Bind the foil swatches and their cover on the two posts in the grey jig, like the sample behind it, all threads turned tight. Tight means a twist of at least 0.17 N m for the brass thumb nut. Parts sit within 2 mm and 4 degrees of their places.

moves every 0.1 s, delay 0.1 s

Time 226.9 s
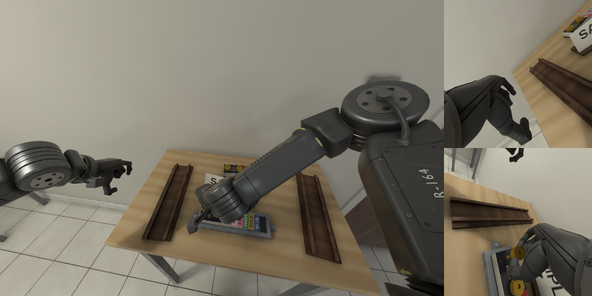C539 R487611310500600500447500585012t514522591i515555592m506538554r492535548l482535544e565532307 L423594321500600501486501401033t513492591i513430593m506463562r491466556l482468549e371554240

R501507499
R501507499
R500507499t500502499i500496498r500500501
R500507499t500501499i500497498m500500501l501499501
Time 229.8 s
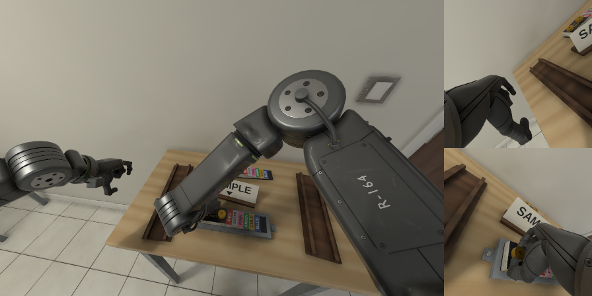C539 R487618310500600499558501581011t514522590i515555591m506537555r492535548l482534544e530526303 L424594321500600501486501401033t513492591i513430593m506463562r491466556l482468549e371554240

R500499498501548500500r500501499
hold
hold
hold
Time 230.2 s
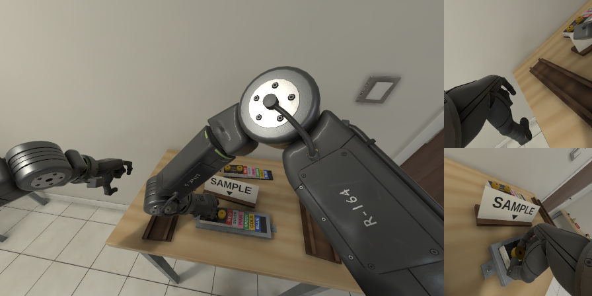C539 R487618310500600499593500536012t515522591i514555592m506538553r492536547l482535543e520524297 L424594321500600501486501401033t513492591i513430593m506463562r491466556l482468549e371554240

hold
hold
R500500499500498500500t500504499i501494498
R500500499500493500500t500501499i500498499
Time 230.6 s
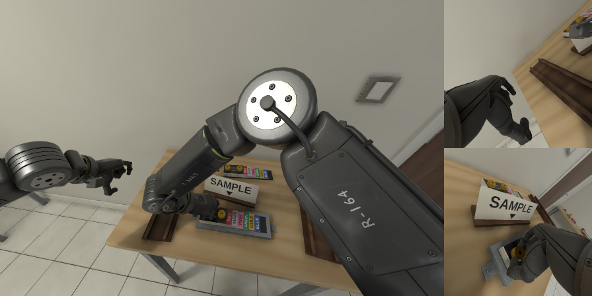C539 R487618310500600500594500534012t515522591i514555592m506538553r492536547l482535543e520524297 L424594321500600501486501401033t513492591i513430593m506463562r491466556l482468549e371554240

R500500499500475500500t500499500i500501500e510501505
R501500499500455500500t500498500i500501500e523503512
R501500499500439500500t500497500i500502500e536507519
R501499499500431501500t500497501i500502500e547511523
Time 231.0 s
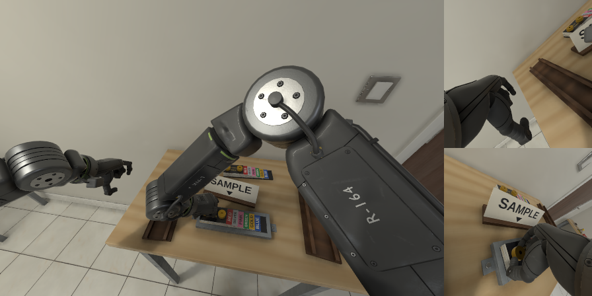C539 R487618310501600499576500565014t515521591i514557592m506538553r492536547l482535543e525525300 L424594321500600501486501401033t513492591i513430593m506463562r491466556l482468549e372554240

R500499498500429501500t499496500i499503500e556518525
R500499499500428501500t499498500i499503500m500499502r500500501l500500501
R500499499500428501500t499500500m500499505r500500503l501498502 L501500499
R500499498500428501500i500501500m500498506r500498505l500498504e561503508
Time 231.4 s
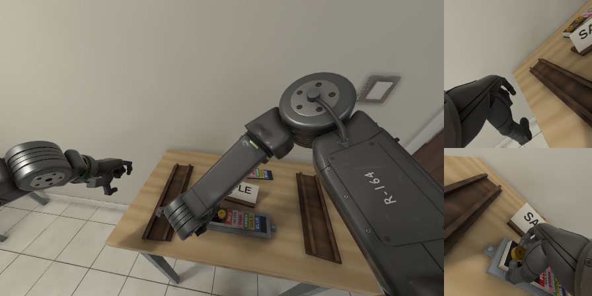C539 R487618310501600499520501598019t514517591i514560592m506537554r492536548l482535543e537528305 L424594321500600501486501401033t513492591i513430593m506463562r491466556l482468549e371554240

R500499497500428501500t500501500m500499506r500499503l500499503e575520510
R501499497500428501500m500500504r500498503l500500502e577524506
R502499499500428501500r500498503l500500501
R503499500501431502500m500500502l500500501
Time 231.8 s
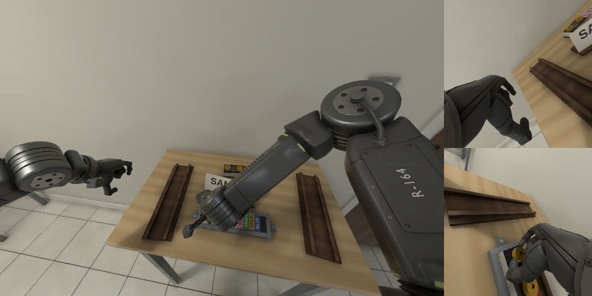C539 R486618310502600499446502584017t514519591i514560592m506536561r492534552l482533547e557531308 L424594321500600501486501401033t513492591i513430593m506463562r491466556l482468549e371554240

R502498500501449502500r500500502l500500501
R501498500501470502500r500501502l501500503
hold
hold
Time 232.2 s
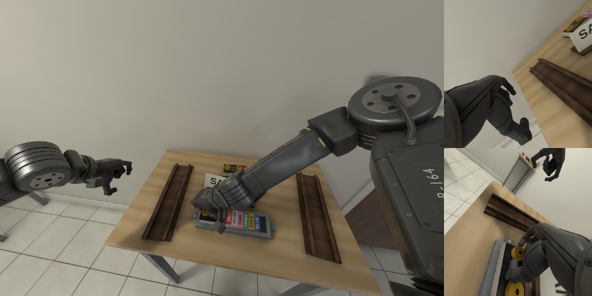C539 R487617310501600500411500545017t514519591i514560592m506536563r492534555l482533549e568529306 L423594321500600501486501401033t513492591i513430593m506463562r491466556l482468549e371554240

hold
hold
R501498499t500503500i500497500
Rt501505500i501495500
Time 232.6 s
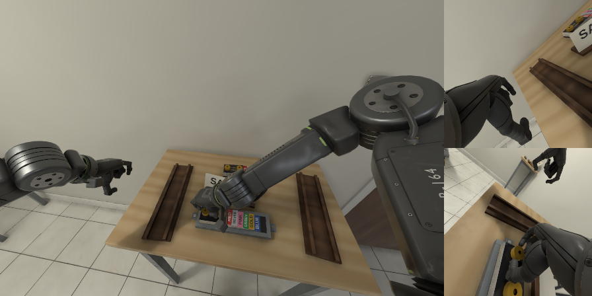C539 R487617310500600500410500544016t514519591i514560592m506536563r492534556l483533550e568529306 L423594321500600501486501401033t513492591i513430593m506463562r491466556l482468549e371554240

R501498499i501495500
Rt500499499i500499499
Rt500501499i500498499m500500499r500500499l500500499
R501499499500503500500t500504498i501496498m500500497r500500497l500500498
R501499499500520500500i501495498e498510504
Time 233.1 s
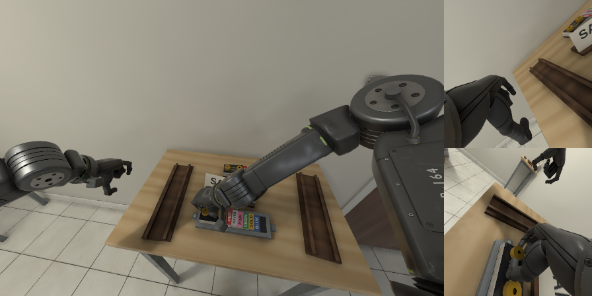C539 R487617310500600500411500545012t514521590i515556591m506536561r492534555l482533549e568529306 L423594321500600501486501401033t513492591i513430593m506463562r491466556l482468549e371554240

R501499499500541500500t500506498i501494498m500500497l500500498
R501499499500558500500i501494498m500500497r500500498l500500498
R501499499500567500500t501506498i501493498r500500498e462520512
R501499498501571500500m500500497r500500498l500500498e441502506
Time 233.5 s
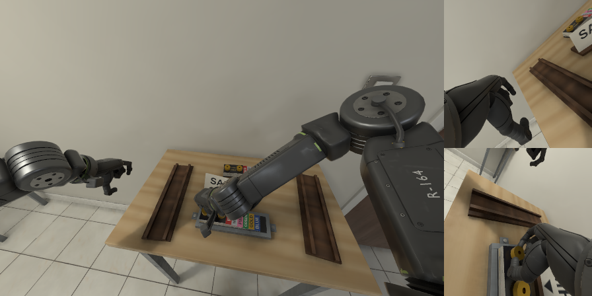C539 R487617310501600499435501576011t514522590i515555591m506536558r492534552l482533547e566533308 L423594321500600501486501401033t513492591i513430593m506463562r491466556l482468549e371554240

R500499498501572500500r500500498e427483497
R500499498502572500500m500500497r500500498l500501498e423479490
R501499499502572499500e425476483
R501499499502572499500r500500498l500501498e431477478
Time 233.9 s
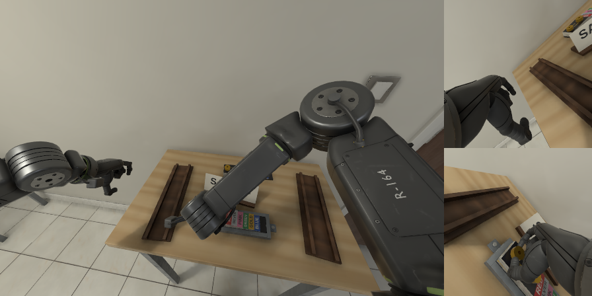C539 R487617310500600499515501599011t514522590i515555592m506536555r492534550l482534545e542530307 L423594321500600501486501401033t513492591i513430593m506463562r491466556l482468549e371554240

R501499499501572499500m500501499e436480474
R501499498501572499500e444485474
R501499498501569499500t501506498m500501499r499501499l500501499e453491477
R500499498501551500500
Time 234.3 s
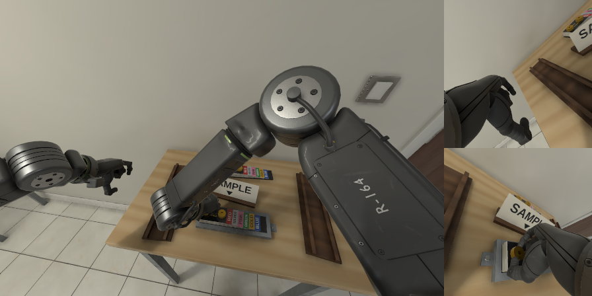C539 R487617310501600499579500562011t514522590i515555592m506537553r492534548l482535543e525524300 L424594322500600501486501401033t513492591i513430593m506463562r491466556l482468549e372554241

R499499499501530500500
R500499499
Rr500501499
hold
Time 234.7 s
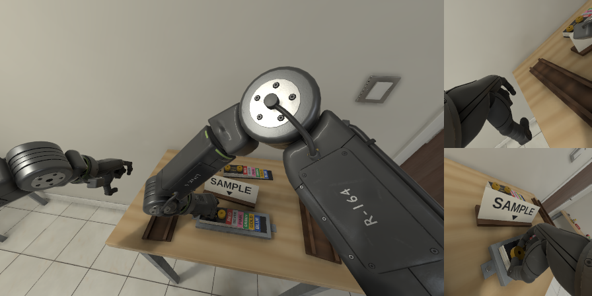C539 R487617310501600500592500540011t514523590i515555592m506537553r491535548l482535543e521524298 L424594321500600501486501401033t513492591i513430593m506463562r491466556l482468549e371554240

hold
R501499499500499500500t501505498i500495497r500501500
R501499499500493500500t500502499i500498499r500500501
R501499499500476500500t500499500i500501500r500499500e510500505
R501499499500457500500t500498500r500499500e523503512
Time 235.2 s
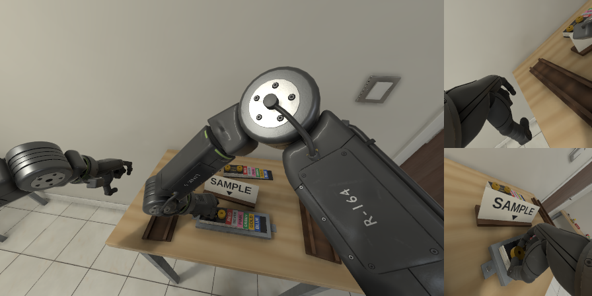C539 R487617310501600500591500542012t514523590i514556592m506537553r492536547l482535543e521524298 L424594321500600501486501401033t513492591i513430593m506463562r491466556l482468549e372554240

R501499499500442501500t499497500i500502500e536507518
R501499499500434501500t499497500i500502500e547512522
R501500499500431501500t499497500i500503500e556519524
R500499498500430501500
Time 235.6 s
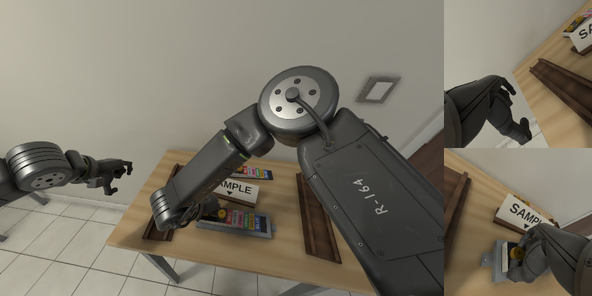C539 R487617311501600499552500586016t513519591i515558592m506537553r492535547l482535543e534527304 L424594321500600501486501401033t513492591i513430593m506463562r491466556l482468549e372554240

R500499498500430501500t501500500m500499503r500500502l500499501
R500499498500430501500m500499506r500499505l500498504e562506508
R500499497500429501500i499501500m500499506r500499504l500499503e575522509
R501499498500430501500m500500505l501498503e577527506
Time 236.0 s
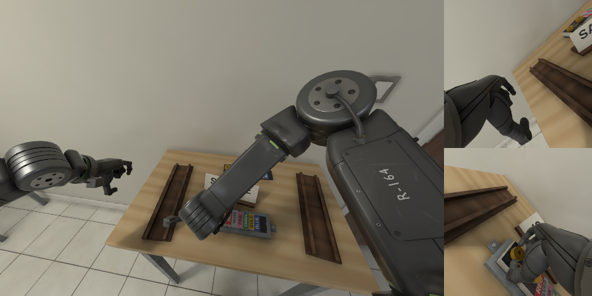C539 R487617310501600499489501599017t514518591i515560592m506536556r492534549l482534544e547528307 L424594321500600501486501401033t513492591i513430593m506463562r491466556l482468549e371554240

R502499500501430501500m500500504r500500502l501498503
R503499501501433502500l501499503
R502499500501450502500r500500502
R501498500r500500502
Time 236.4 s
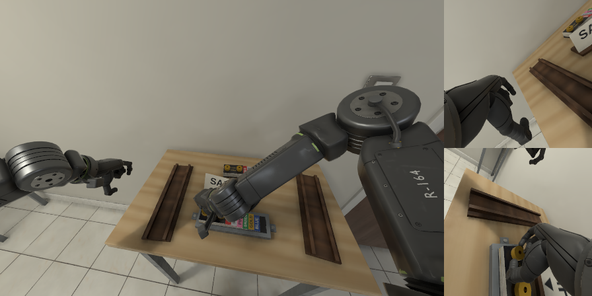C539 R486617310502600499419502559017t514519591i514561592m506536562r492534553l482532548e568531306 L423594321500600501486501401033t513492591i513430593m506463562r491466556l482468549e371554240

Rl500500501
Rr500500502
Rr500500501
hold
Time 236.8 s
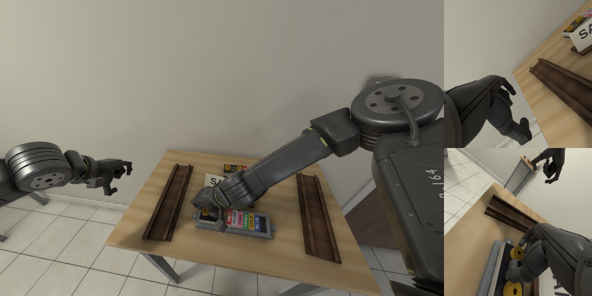C539 R487617310500600500410500545017t514519591i514561592m506536562r492534555l482532550e569530306 L423594321500600501486501401033t513492591i513430593m506463562r491466556l482468549e371554240

Rt500503500i500497500
R500500499t500505500i501495500
Ri501495500
Ri500496500
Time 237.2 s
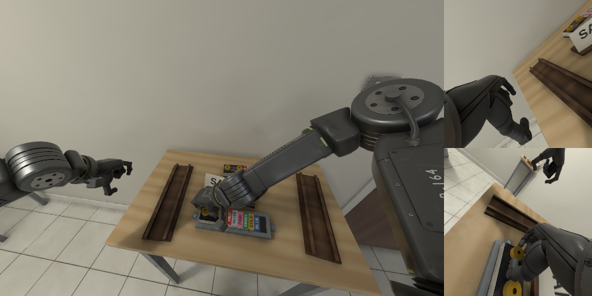C539 R487617310500600500411500545012t514522591i514556592m506536562r492534555l482532550e569530306 L423594321500600501486501401033t513492591i513430593m506463562r491466556l482468549e371554240

Rt500499499i500498499
Rt500502499i500496498m500500498r500500498l500501499
R501500500500503500500t500505498i501494497m500500497l501500498
R501500499500521500500r500500497e497510504
R501500499500541500500t501507498i501493498m500500497l501500498
R501500499500558500500t501507498m500500497r500500498l500500498
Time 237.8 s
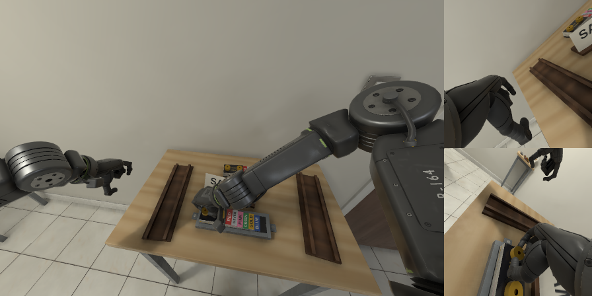C539 R486617310501600499419501558011t514522590i514555591m506536559r492534553l483532548e568532307 L423594321500600501486501401033t513492591i513430593m506463562r491466556l482468549e371554240

R501500499501567500500r500500498l500500498e460521512
R501500499501571500500i501493497m500500497r500500498l500500498e442504507
R500499499501572500500e426482497
R500499499502572499500m500500497r500500498l500501498e422475490
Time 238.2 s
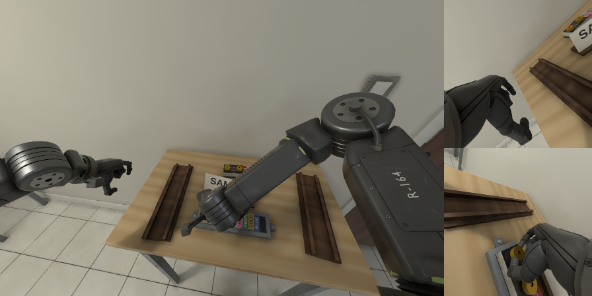C539 R486617310500600498477502597011t514522591i514555591m506536555r492533550l482533545e554535309 L423594321500600501486501401033t513492591i513430593m506463562r491466556l482468549e371554240

R501499499502572499500e422471481
R501499499502572499500e427474476
R501499499501572499500m500501499r500501499l500501499e434478473
R501499499501573499500e443484474
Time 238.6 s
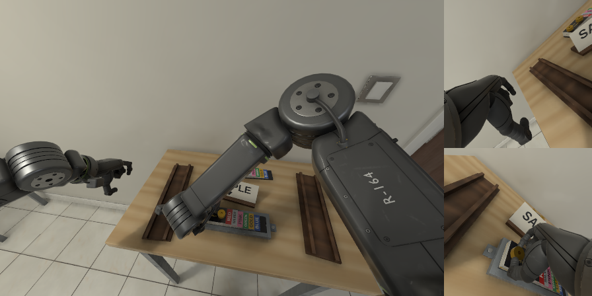C539 R487617311500600499550501586011t514522591i514555592m506537553r492534549l482534544e532527303 L424594322500600501486501401033t513492591i513430593m506463562r491466556l482468549e371554241

R500499499501569499500e453491477
R500499499501552500500
Rm500501500r499501499l500501499
R500499499e491499495
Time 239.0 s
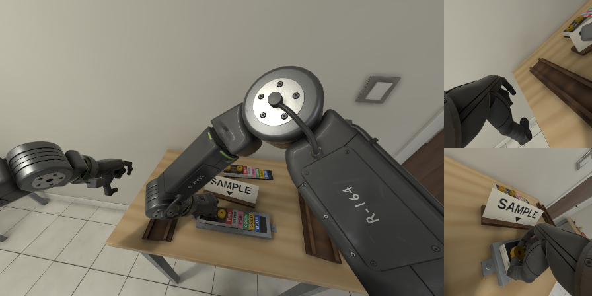C539 R487617311501600500589500545011t514523590i514555592m506537553r492534548l482534543e522524298 L424594322500600501486501401033t513492591i513430593m506463562r491466556l482468549e372554241

hold
hold
hold
hold
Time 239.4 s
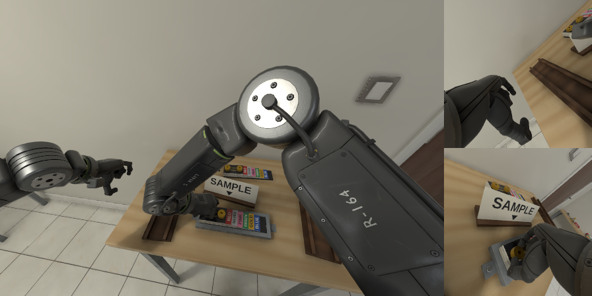C539 R487617310500600500592500539012t514523590i514556592m506538553r491535547l482535542e520524297 L424594321500600501486501401033t513492591i513430593m506463562r491466556l482468549e371554240

R500499499500498500500t501505499i501494498r500501500
R501499499500493500500t500502499i500498499e503502502
R501500499500476500500t500499500i500501500r500499500e512503507
R501500499500457500500t500498500i500501500r500499500e525505514
R501500499500442500500t500497500i500502500e536508519
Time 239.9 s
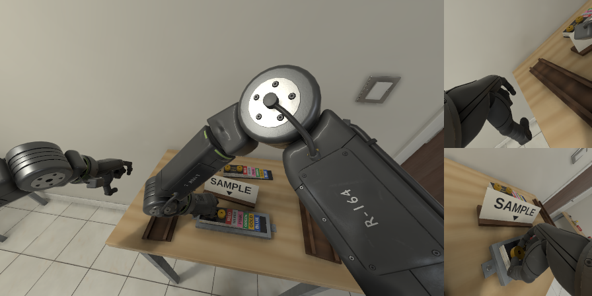C539 R487617310500600500589500545012t514523590i514556592m506538553r491536547l482535542e521524298 L424594321500600501486501401033t513492591i513430593m506463562r491466556l482468549e372554240

R501499499500434501500t500497501i500502500e547513523
R501499499500431501500t499497500i499503500e557520525
R500499499500430501500
R500499499501430501500t500500499m500499504r500500502l500500502
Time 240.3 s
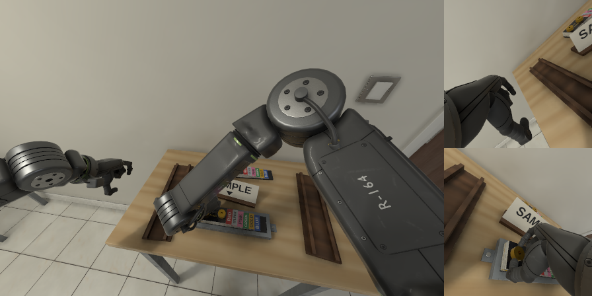C539 R487617311501600499535501594018t514519591i514559592m506538553r491535547l482535542e538528306 L424594321500600501486501401033t513492591i513430593m506463562r491466556l482468549e371554240

R500499498500429501500m500500505r500499505l500499503e561505507
R500499497500429501500i500500499m500500505r500499504l501498505e573520508
R501499498500429501500m500500505l500499503e576525505
R502499499500430501500r500500502l501498503
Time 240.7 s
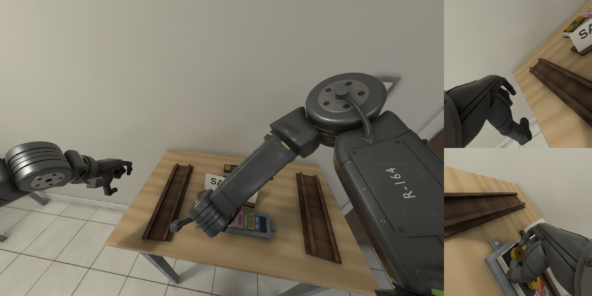C539 R486617310501600499462502592018t514519590i514560592m506538558r491534552l482534546e558532308 L424594321500600501486501401033t513492591i513430593m506463562r491466556l482468549e372554240

R503499500501433501500m500499504l500499502
R502498500501450502500r500500502l501499502
Rr500500502
Rl500500501
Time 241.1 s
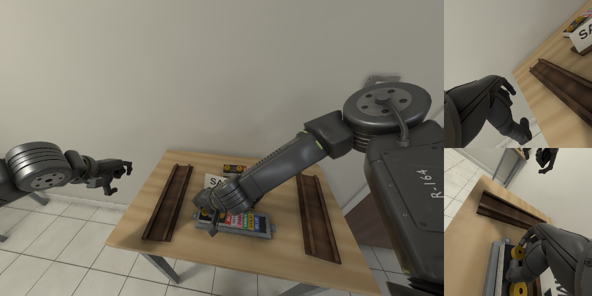C539 R486617310501600500413501550017t514519590i514560591m506537562r492534554l482532549e568530306 L423594321500600501486501401033t513492591i513430593m506463562r491466556l482468549e371554240

R501499500r500500502
Rr500500501
hold
Rt500502500i500497500
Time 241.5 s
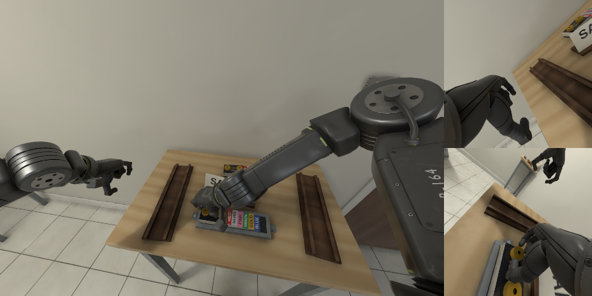C539 R487617310500600500410500544017t514519590i514560591m506537563r492534555l482532550e569530306 L423594321500600501486501401033t513492591i513430593m506463562r491466556l482468549e371554240

R500500499t501505500i501495500
hold
Ri500496500
R500500500t500499500i500499500
Rt500502499i501497498m500500498r500500499l501501499
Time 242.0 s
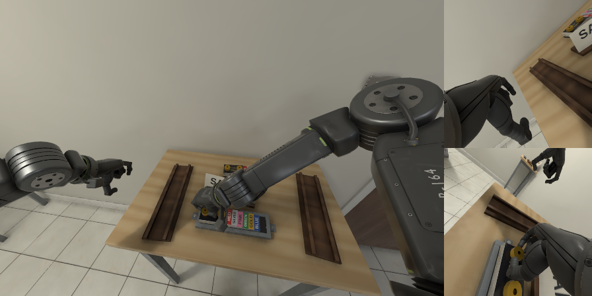C539 R486617310500600500410500544012t514522590i514556592m506537563r492534555l482532550e569530306 L423594321500600501486501401033t513492591i513430593m506463562r491466556l482468549e371554240

R500500500500503500500t500505498i501495497m500500497r500500497l501500498
R501500499500521500500e497511504
R501500499500541500500t500507498i500494499m500500497l500500498
R500500499500558500500i501494499m500500497r500500498l501500498
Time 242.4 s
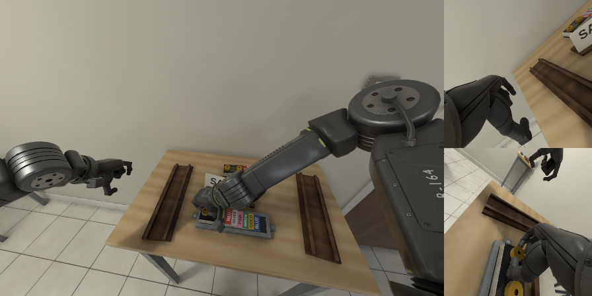C539 R486617311500600500415501553011t514522590i515555590m506537560r492534553l483533548e568531306 L423594321500600501486501401033t513492591i513430593m506463562r491466556l482468549e371554240

R500500500501567500500r500500498
R500500499501571500500i501494498m500500497r500500498l500500498e443505507
R500500499501572500500t502506498r500500498l500500498e426482497
R501500499502572499500e421473489
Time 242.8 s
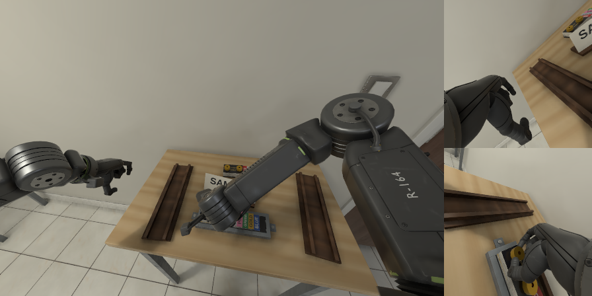C539 R486617311500600498468502595011t513522590i515555591m506537556r492533551l483533546e559537310 L423594322500600501486501401033t513492591i513430593m506463562r491466556l482468549e371554240

R501499499502572499500m500500498r500500498l500501498e422471481
R501499499502572499500e428474476
R501499499502572499500e435479474
R501499499501573499500m500501499r500501499l500501499e443485474
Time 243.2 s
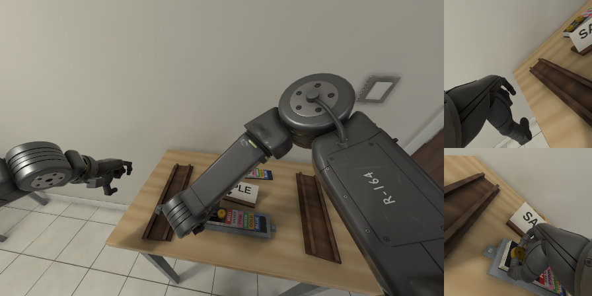C539 R487617311500600499550501587011t514523590i515555591m506537554r492533549l482534543e532527304 L423594322500600501486501401033t513492591i513430593m506463562r491466556l482468549e371554241

R500499499501569499500e453491477
R500499499501552500500
hold
Rm500500499r500501499l500501500
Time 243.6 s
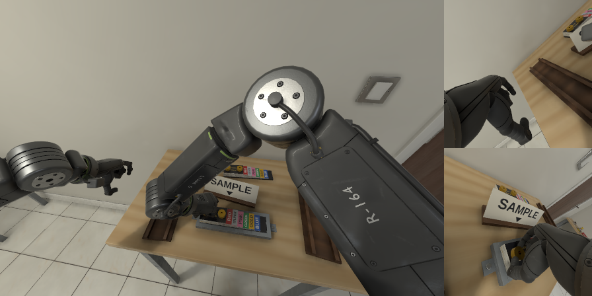C539 R487617311500600500590500543011t514523590i515555592m506538553r492534548l482534543e521524298 L424594322500600501486501401033t513492591i513430593m506463562r491466556l482468549e372554241

hold
hold
hold
R500500499500499500500t501504498i501495498r500501500
R500500499500493500500t500501499i500498499
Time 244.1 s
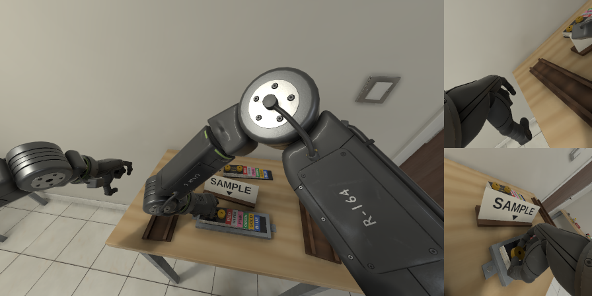C539 R487617311500600500592500539011t514523590i514555592m506538552r492535547l482535543e521525298 L424594321500600501486501401033t513492591i513430593m506463562r491466556l482468549e371554240

R501500499500476500500t500499500i500501500r500499500e510501505
R501500500500457500500t500498500i500501500r500499500e523504512
R501500499500442500500t500497500i500502500e536508519
R501499499500434500500t500497501i500502500e545513522
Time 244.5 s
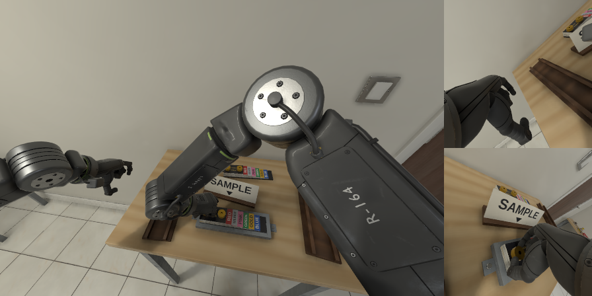C539 R487617311501600500578500562013t514522590i514557592m506538552r492535547l482535543e526525300 L424594321500600501486501401033t513492591i513430593m506463562r491466556l482468549e372554240

R501499498500431501500t499497500i499503500e557520525
R500499498500430501500t499497500i500502500
R500499498500430501500t500499500m500499503r500500502l500499501
R500499498500430501500m500498506r500499505l500498504e562505508
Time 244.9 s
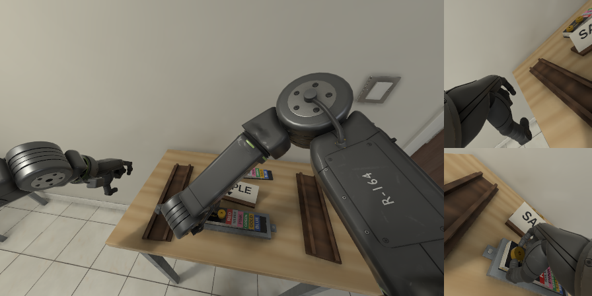C539 R486617311501600499517501599018t513518590i514560592m506538552r492535547l482535543e542528306 L424594321500600501486501401033t513492591i513430593m506463562r491466556l482468549e371554240

R500499497500429501500m500499507r500499504l500499503e575523509
R502499498500429501500l501499505e577526505
R503499499501429501500m500501504r500500502
R503499500501433501500r499501503
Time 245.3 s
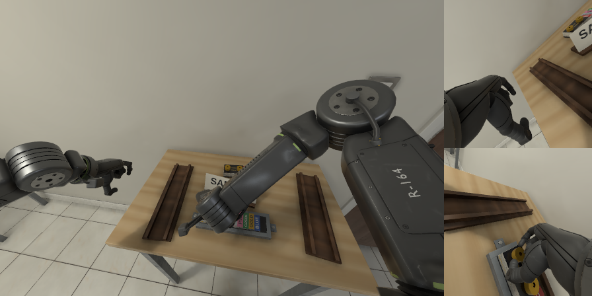C539 R486617310501600499445502584017t514518590i514560592m506536559r492534552l482533547e563533308 L424594321500600501486501401033t513492591i513430593m506463562r491466556l482468549e371554240

R501499500501451502500m500500502
R500498500500471502500r500500502l500500501
hold
hold
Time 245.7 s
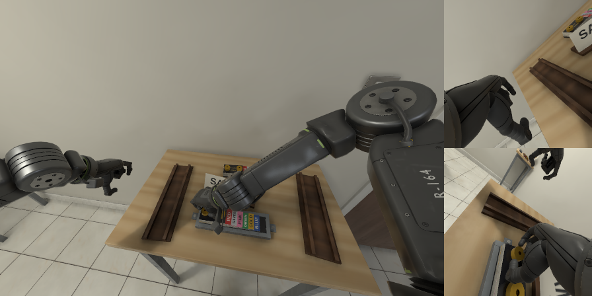C539 R486617310501600500411501546018t514518590i514560592m506536562r492534555l482533549e568530306 L423594321500600501486501401033t513492591i513430593m506463562r491466556l482468549e371554240

Rr500500501
hold
Rt500503500i500497500
R502500499t500505500i500495500
